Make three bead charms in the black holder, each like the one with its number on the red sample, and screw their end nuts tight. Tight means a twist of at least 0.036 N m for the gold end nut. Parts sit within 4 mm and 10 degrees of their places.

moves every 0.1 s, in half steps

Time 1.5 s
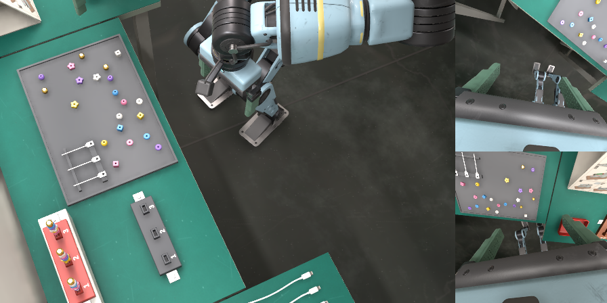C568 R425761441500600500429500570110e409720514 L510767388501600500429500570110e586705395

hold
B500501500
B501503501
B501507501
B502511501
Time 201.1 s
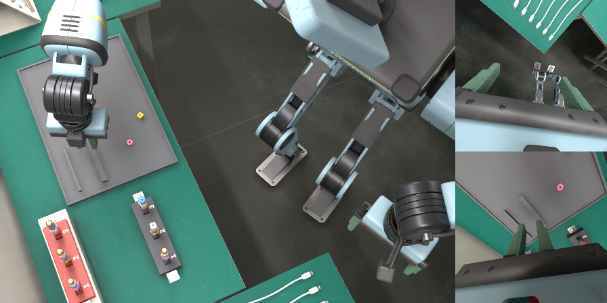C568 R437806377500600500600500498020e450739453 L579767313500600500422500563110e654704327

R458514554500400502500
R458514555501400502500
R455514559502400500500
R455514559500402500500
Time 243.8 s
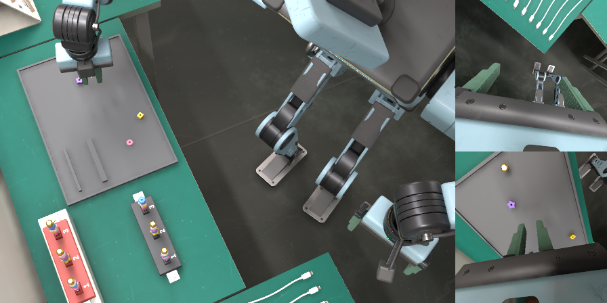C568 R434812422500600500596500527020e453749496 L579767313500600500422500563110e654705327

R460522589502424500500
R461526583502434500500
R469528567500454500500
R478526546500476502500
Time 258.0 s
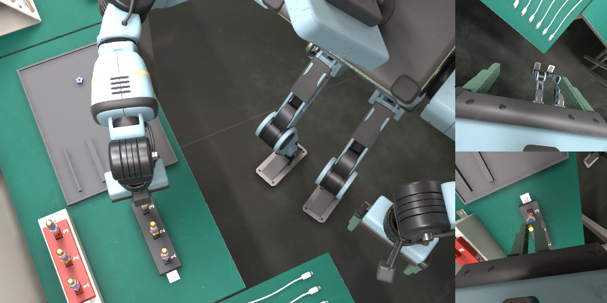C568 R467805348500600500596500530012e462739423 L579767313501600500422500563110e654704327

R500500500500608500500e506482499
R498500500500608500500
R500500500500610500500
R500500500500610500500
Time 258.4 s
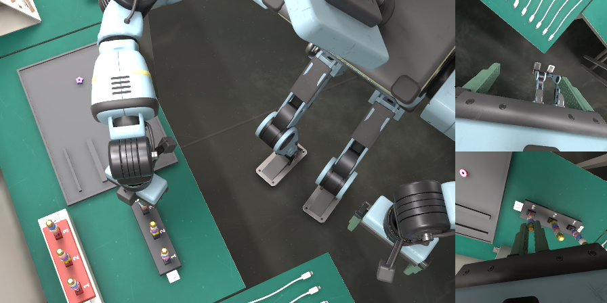C568 R467805348500600500581500441012e463736423 L579767313501600500422500563110e654704327

R500500500500608500500
R500500500500608500500
R500500500500608500500e509480496
R500500500500608500500
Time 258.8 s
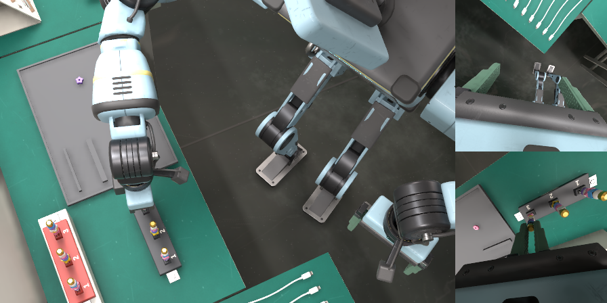C568 R467805348500600500511500401012e464732422 L579767313501600500422500563110e654704327

R500500500500608500500
R500500500500608500500
R500500500500608500500
R498500500500608500500e514480495
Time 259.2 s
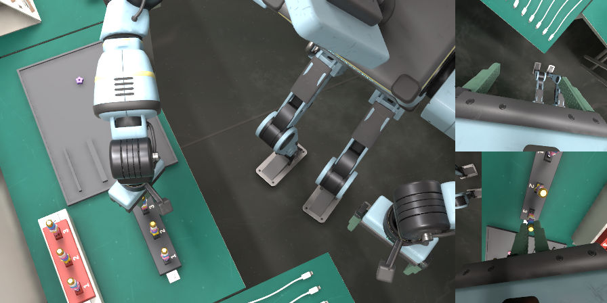C568 R467805348500600500434500425012e466729421 L579767313501600500422500563110e654704327

R498500500498598500500
R500500500498580500500
R500498500500548500500
hold
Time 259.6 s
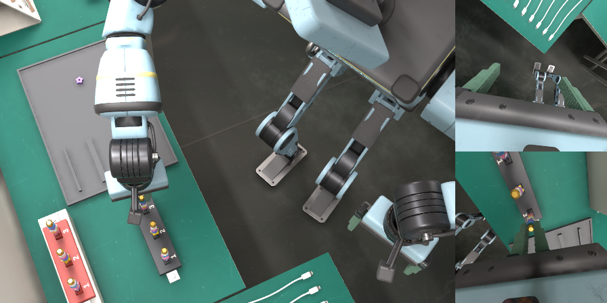C568 R467805348500600500404500472012e468726420 L579767313501600500422500563110e654704327

hold
hold
R500500500500500500510
R500500500500500500506
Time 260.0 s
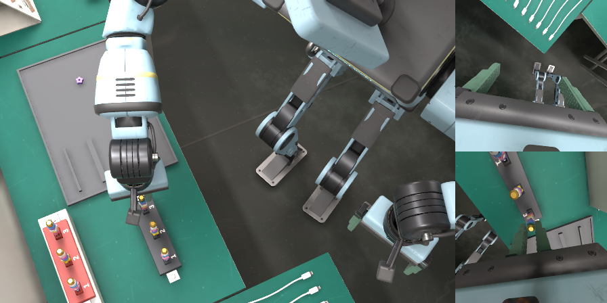C568 R467805348500600500403500475021e468726420 L579767313501600500422500563110e654704327

hold
hold
R500502500500474500500
R500502500500430500500
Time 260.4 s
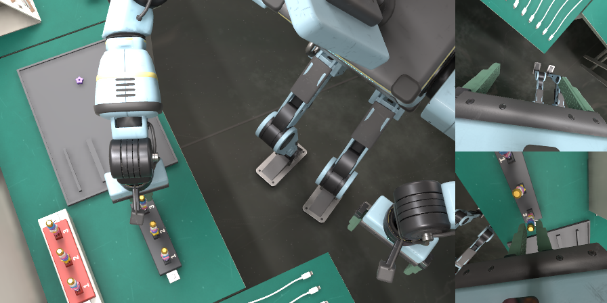C568 R467805348500600500408500460018e468726420 L579767313501600500422500563110e654704327

R500500500500402500500
R500500500500394500500
R500500500500392500500e490514506
R500500500500390500500
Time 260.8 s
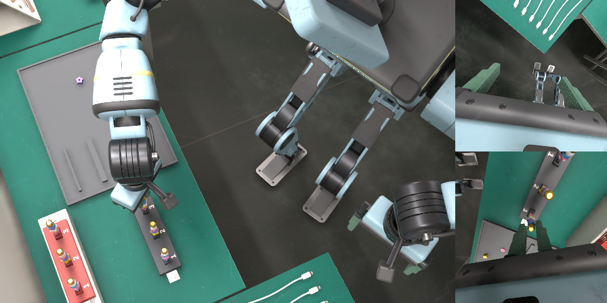C568 R467805347500600500466500406018e466730422 L579767313501600500422500563110e654704327

R500500500500390500500
R500502500500392500500
R500500500500392502500
R500500500500392502500e496510501
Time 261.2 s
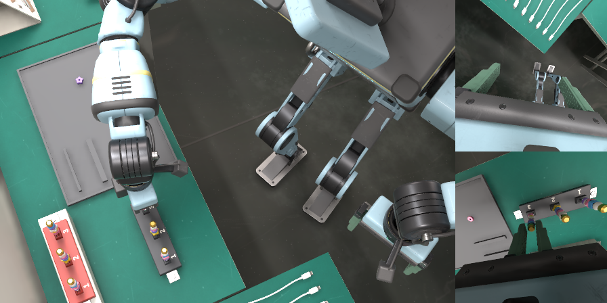C568 R467805347500600500537500407018e463734422 L579767313501600500422500563110e654704327

R500500500500392500500
R500500500500392500500
R500500500500390500500
R500500500500390500500e498506500
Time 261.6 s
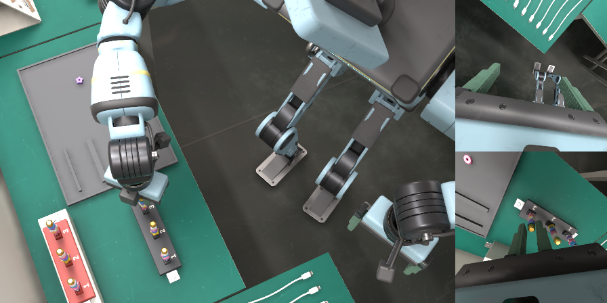C568 R467805348500600500597500475018e462737423 L579767313501600500422500563110e654704327

R500500500500392500500
R500500500500392502500
R500500500500392502500
R500500500500392500500
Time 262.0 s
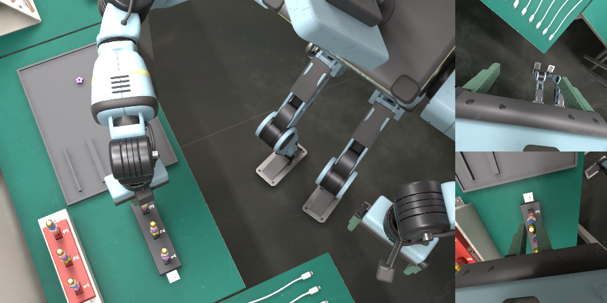C568 R467805348500600500584500554018e461739423 L579767313501600500422500563110e654704327

R500500500500390500500
R500502500500390500500
R500500500500392500500e499506498
R500500500502392500500 Le501502496
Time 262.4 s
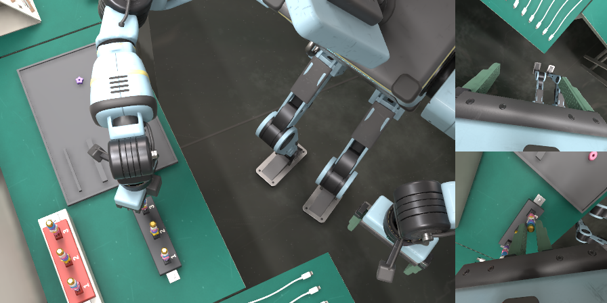C568 R467805348500600500516500599018e461742424 L579767313501600500422500563110e654704327

R500500498500392500500
R502504500500392500500
R500498500500390502500e498504501
R500500500500390502500
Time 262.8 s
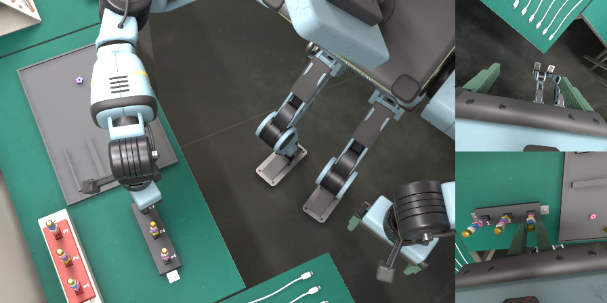C568 R467805348500600500438500578018e460744424 L579767313501600500422500563110e654705327

R500500500500398500500
R500500500500408500500
R500500500500434500500
R500500500500470500500
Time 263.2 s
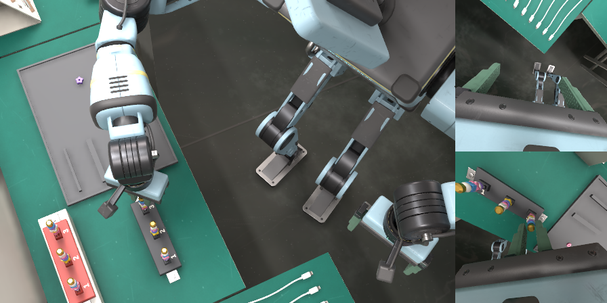C568 R467805347500600500405500531018e460746424 L579767313501600500422500563110e654704327

hold
hold
R500500500500502500493
hold
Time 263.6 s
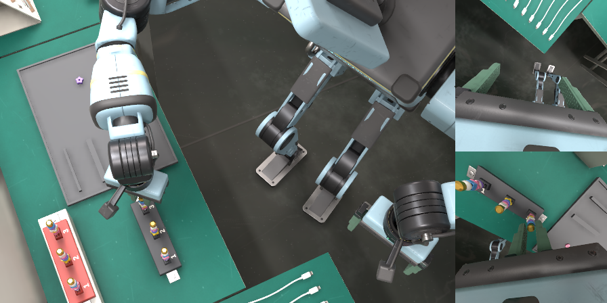C568 R467805347500600500405500530017e460746424 L579767313501600500422500563110e654704327

R500500500500500500493
R500500500500500500495
hold
hold
R500500500500524500500e502490499 Le500502500
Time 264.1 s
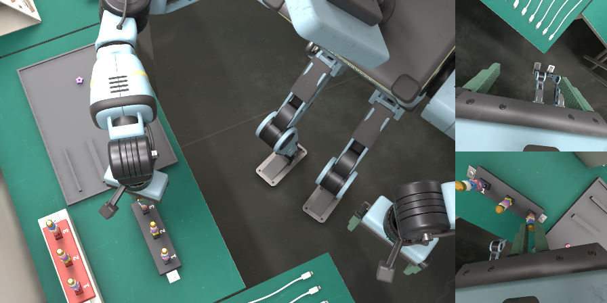C568 R467805347500600500405500531012e460746424 L579767313501600500422500563110e654704327

R500500500500568500500
R500500500500598500500
R500500500500608500500
R500500500500608498500
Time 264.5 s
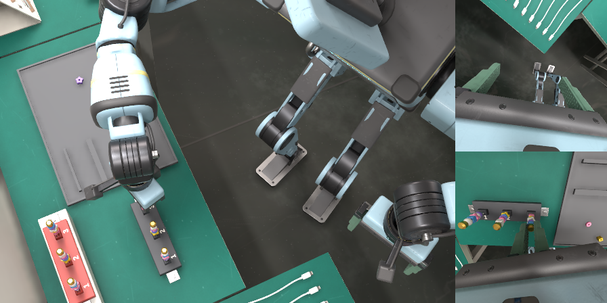C568 R467805347500600500435500576012e460744424 L579767313501600500422500563110e654705327

R500500500500608498500e504488499
R500500500500608500500
R500500500500608500500
R500500500500608500500
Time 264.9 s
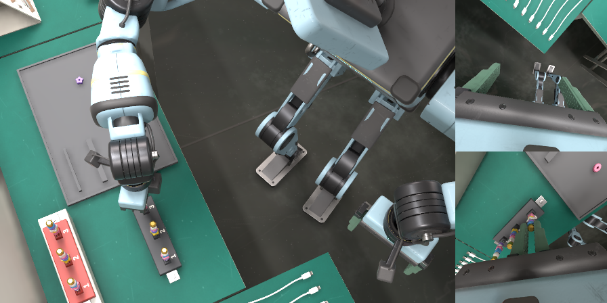C568 R467805348500600500511500599012e461742423 L579767313501600500422500563110e654705327

R500500500500610500500
R500500500500610500500e504484499
R500500500500608500500
R500500500500608500500
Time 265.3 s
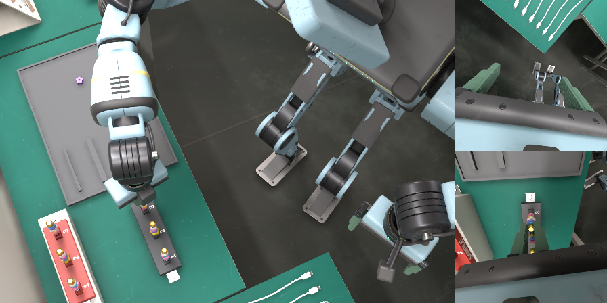C568 R467805347500600500587500550012e462739423 L579767313501600500422500563110e654704327

R500502500498608500500
R500500500498608500500
R500500500500610500500e507482498
R500500500500610500500
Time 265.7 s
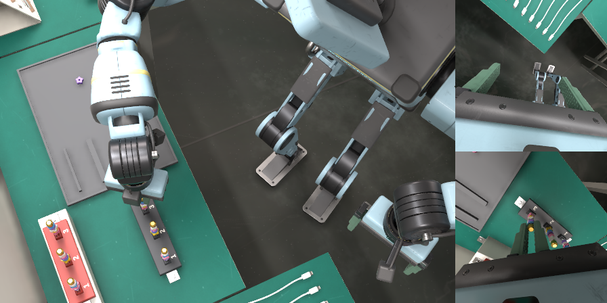C568 R467805348500600500595500469012e462737423 L579767313501600500422500563110e654705327

R500500500500608500500
R500500500500608500500
R500500500500608500500
R500500500500608498500e509482496
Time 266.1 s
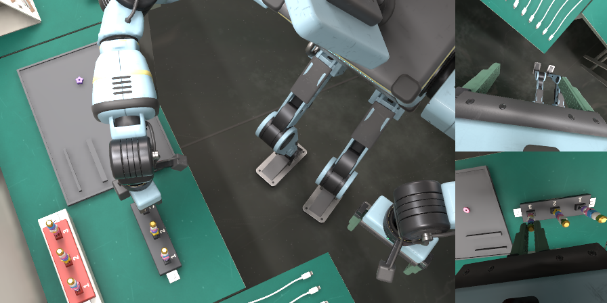C568 R467805347500600500551500414012e463734423 L579767313501600500422500563110e654705327

R500500500500608498500
R498500500500608500500
R500500500500608500500
R500500500500608500500
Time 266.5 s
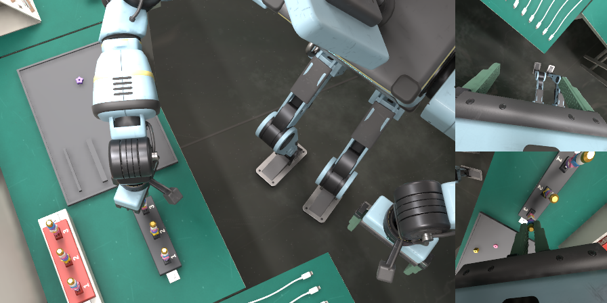C568 R467805348500600500461500408012e465731422 L579767313501600500422500563110e654705327

R500500500500608500500
R500500500500604500500e512482495
R500500500500592500500
R500500500500564500500
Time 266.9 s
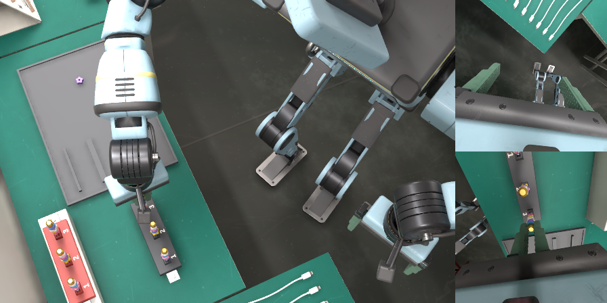C568 R467805348500600500411500454012e468727420 L579767313501600500422500563110e654705327

R498500500500530500500
hold
hold
hold
R500500500498500500510
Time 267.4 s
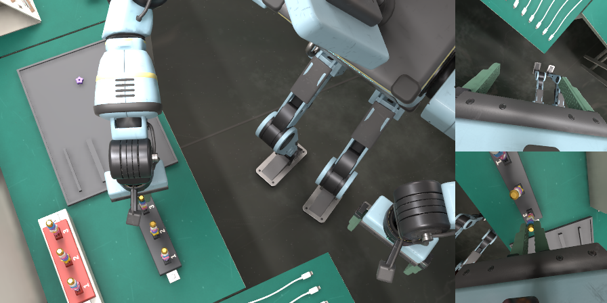C568 R467805347500600500404500473012e468727420 L579767313501600500422500563110e654705327

R500500500498500500505
hold
hold
R500500500502474500500
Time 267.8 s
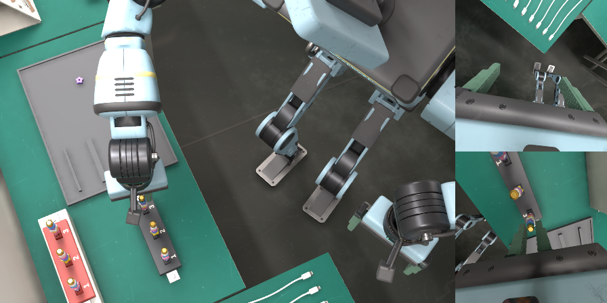C568 R467805347500600500404500473017e468727421 L579767313501600500422500563110e654705327

R500500500502430500500
R500500500500402500500
R500500500500394500500e490514506
R500500500500392500500
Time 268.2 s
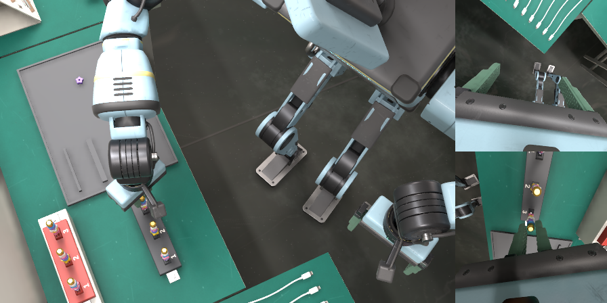C568 R467805348500600500440500420017e466730421 L579767313501600500422500563110e654705327

R500500500500392500500
R500502500500392500500
R500500500500390502500e495508505
R500500500500390502500
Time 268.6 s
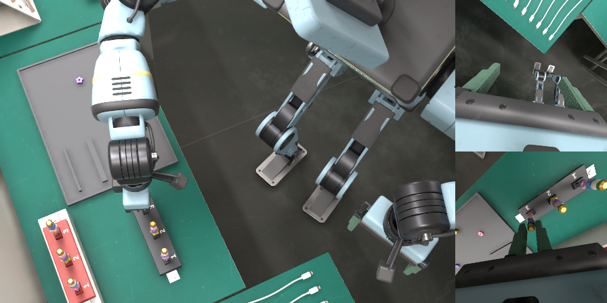C568 R467805348500600500518500402017e464733422 L579767313501600500422500563110e654705327

R500500500500392500500
R500500500500392500500
R500500500500392500500
R500500500500392500500
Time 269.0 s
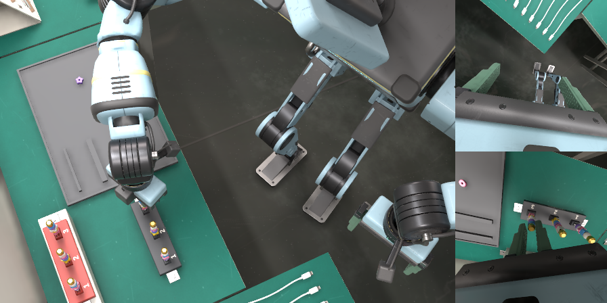C568 R467805348500600500585500447017e462737423 L579767313501600500422500563110e654705327

R500500500500392500500e498506501
R500502500500392500500
R502500500500390500500
R500500500500390500500
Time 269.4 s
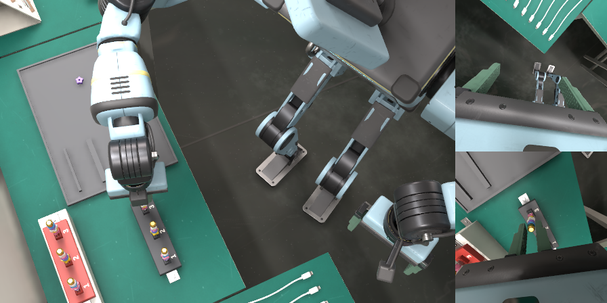C568 R467806348500600500599500517017e462739423 L579767313501600500422500563110e654705327

R500500500500392502500
R500500500500392500500
R500500500500392500500e498508501
R500502500500392500500
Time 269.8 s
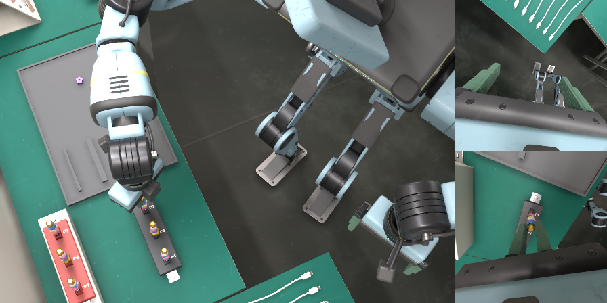C568 R467805348500600500545500589017e461742423 L579767313501600500422500563110e654705327

R500500500500392500500
R500500500500392500500e500502502
R500500500500390502500
R500498498500390502500
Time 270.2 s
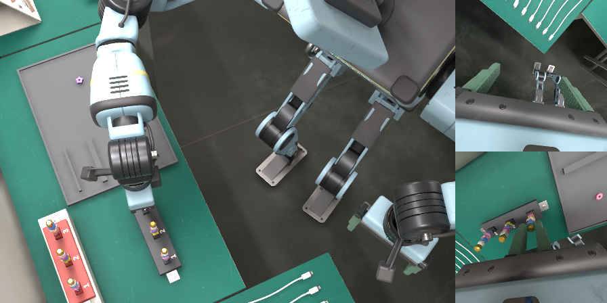C568 R467805348500600500464500593017e460743424 L579767313501600500422500563110e654705327

R500500500500392500500
R500500500500398500500
R500502500502408500500
R500500500502436500500
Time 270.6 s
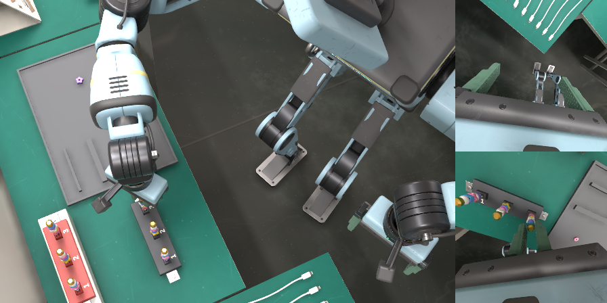C568 R467805347500600500413500549017e460746424 L579767313501600500422500563110e654705327

R500500500500470500500
hold
hold
R500500500500502500493
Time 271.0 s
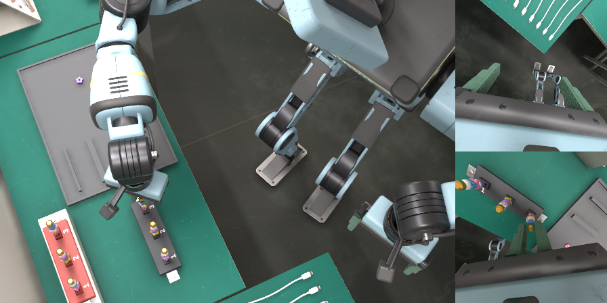C568 R467805348500600500404500530017e460746424 L579767313501600500422500563110e654705327

hold
R500500500500500500493
R500500500500500500495
hold
hold
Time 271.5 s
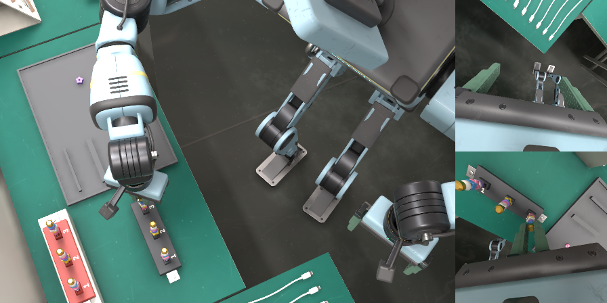C568 R467805348500600500405500530012e460746424 L579767313501600500422500563110e654705327

R500500500500524500500e500490500
R500500500500568500500
R500500500500598500500
R500500500500608500500
